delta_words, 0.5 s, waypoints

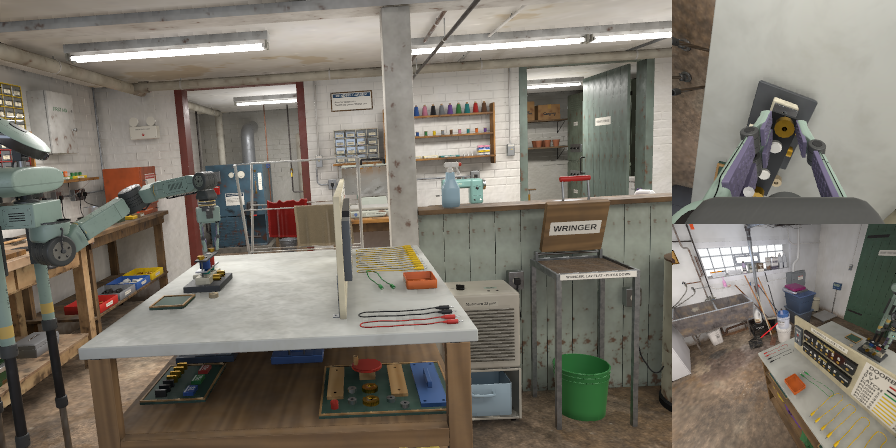R -493 317 1952, 0 100 0, 95 0 31, 30. Base. Camera 1316, -1 13 99, 100 6 0

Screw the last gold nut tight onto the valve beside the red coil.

R up 1 ccw 67
